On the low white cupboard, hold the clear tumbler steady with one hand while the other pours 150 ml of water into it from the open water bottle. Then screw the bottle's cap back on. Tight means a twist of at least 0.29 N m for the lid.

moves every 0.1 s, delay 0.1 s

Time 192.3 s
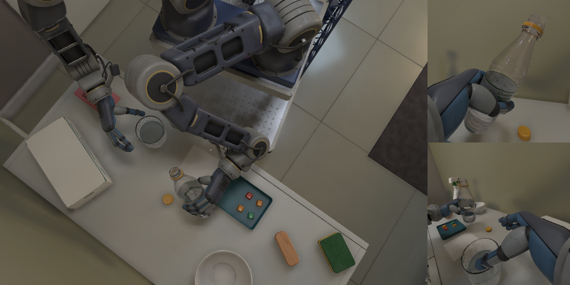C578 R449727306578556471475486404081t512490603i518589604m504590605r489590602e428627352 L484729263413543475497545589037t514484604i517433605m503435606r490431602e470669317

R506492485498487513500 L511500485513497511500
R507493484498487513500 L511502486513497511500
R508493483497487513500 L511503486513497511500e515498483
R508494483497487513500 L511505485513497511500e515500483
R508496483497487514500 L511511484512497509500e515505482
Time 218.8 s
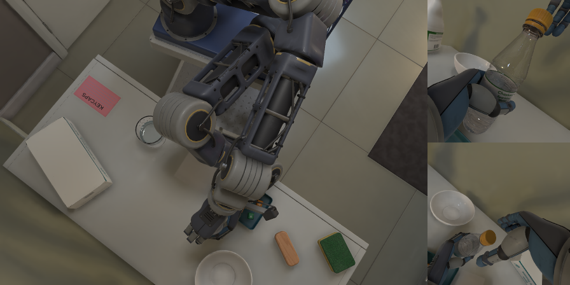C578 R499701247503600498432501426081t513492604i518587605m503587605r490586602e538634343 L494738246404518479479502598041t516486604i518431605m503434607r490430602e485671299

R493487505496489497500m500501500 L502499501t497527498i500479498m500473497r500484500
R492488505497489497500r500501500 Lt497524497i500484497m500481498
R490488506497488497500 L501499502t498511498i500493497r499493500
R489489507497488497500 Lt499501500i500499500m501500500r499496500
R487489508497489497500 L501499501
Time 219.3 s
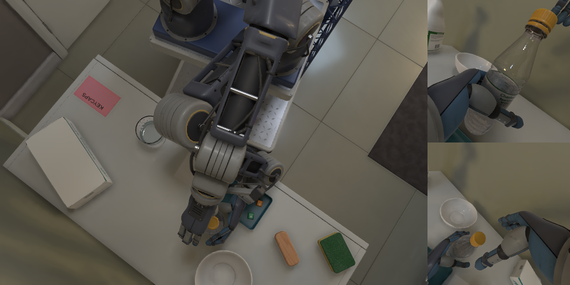C578 R496695248509599494448499415081t513490603i518589604m503590605r490590602e524619348 L495738246404518479479501598081t513512603i518411604m503410605r490414602e486671298

R486490508497489497500 L501499501
R485491509497489497500 L501499501i500501500
R484491510497489497500 L501499501
R483491511497489497500 L502499501
R483492511497489497500
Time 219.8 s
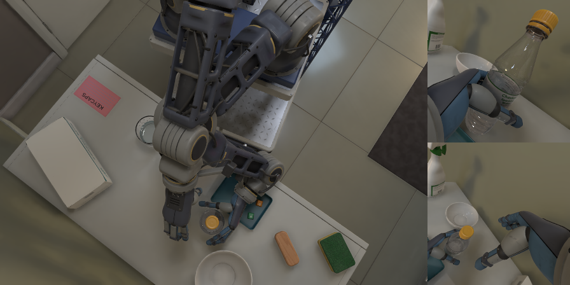C578 R487689253517598491469496405081t513490603i518589604m503590605r490590602e500607353 L496738246404518479479501598081t513511603i518411604m504410605r489410602e486671298

R485494509497491498500
R488495507498493498500 L501499501
R492497505499495499500
R495498504 L501499501
L501499501
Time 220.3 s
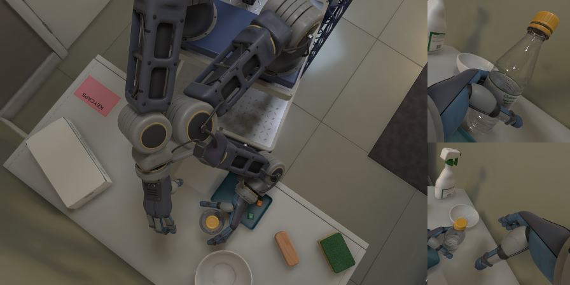C578 R480687256522597489484493402081t513490603i518589604m503590605r490590602e486604357 L496738246404518479479501598081t513511603i518411604m504410605r489410602e486672298

hold
hold
hold
R500499501 L504499502500500501500
L508498504
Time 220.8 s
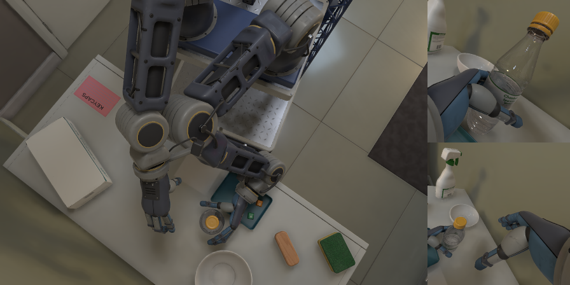C578 R479686257522597489484493402081t513490603i518589604m503590605r490590602e486604357 L496738246404518479479501598081t513511603i518411604m504410605r489410602e486672298

L515497505
L523495505e509506491
L530492506e511506489
L533489508e520502485
L533488507e534484479
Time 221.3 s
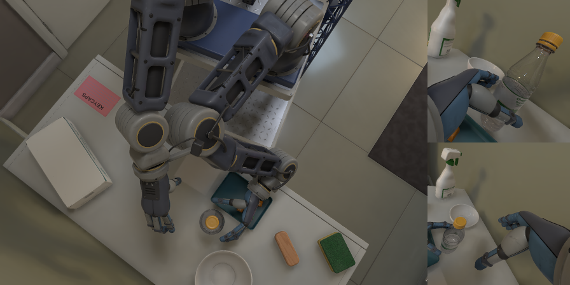C578 R479686257522597489484493402081t513490603i518589604m503590605r490590602e486604357 L506736249404518479479501598081t513511603i518411604m504410605r489410602e491674294

L529487506e542473479
L520489505e534477486
L511493503e520486493
L505496502e509494497
L502498501
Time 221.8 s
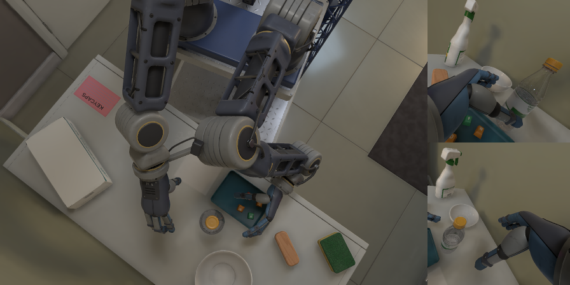C578 R479686257522597489484493402081t513490603i518589604m503590605r490590602e486604357 L519731252404517479479501598081t513511603i518411604m504410605r489410602e507664286

R500499501
hold
L500499501
hold
hold
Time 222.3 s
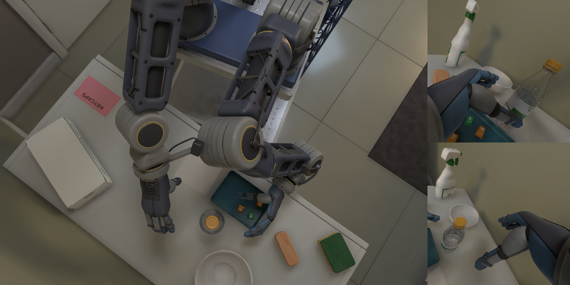C578 R479686257522597489484493402081t513490603i518589604m503590605r490590602e486604357 L519730252404518479479501598081t513511603i518411604m504410605r489410602e508664286

hold
hold
hold
hold
hold
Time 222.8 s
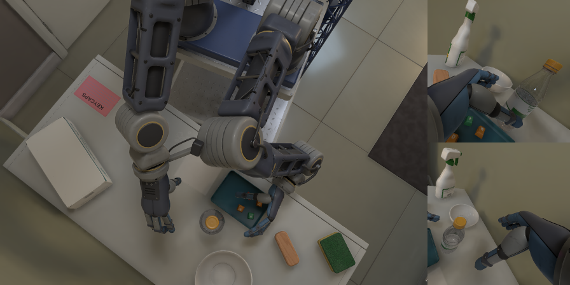C578 R479686257522597489484493402081t513490603i518589604m503590605r490590602e486604357 L519730252404518479479501598081t513511603i518411604m504410605r489410602e508664286

hold
hold
hold
hold
hold
